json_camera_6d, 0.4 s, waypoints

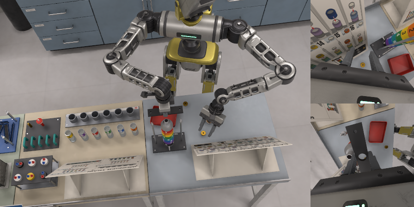R 46 32 1488, 8 47 88, -8 -87 48, 35. L 245 136 1565, -28 81 52, -80 -50 35, 44. Base. Camera 1625, -8 -48 -88
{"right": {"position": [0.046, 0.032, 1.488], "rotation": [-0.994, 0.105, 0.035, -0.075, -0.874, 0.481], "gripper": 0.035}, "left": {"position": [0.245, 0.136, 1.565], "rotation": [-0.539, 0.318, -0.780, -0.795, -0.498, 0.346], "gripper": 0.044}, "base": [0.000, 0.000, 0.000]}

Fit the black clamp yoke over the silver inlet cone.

{"right": {"position": [0.046, 0.042, 1.482], "rotation": [-0.994, 0.105, 0.030, -0.077, -0.871, 0.485], "gripper": 0.025}, "left": {"position": [0.245, 0.136, 1.565], "rotation": [-0.538, 0.318, -0.780, -0.795, -0.498, 0.346], "gripper": 0.044}, "base": [0.000, 0.000, 0.000]}
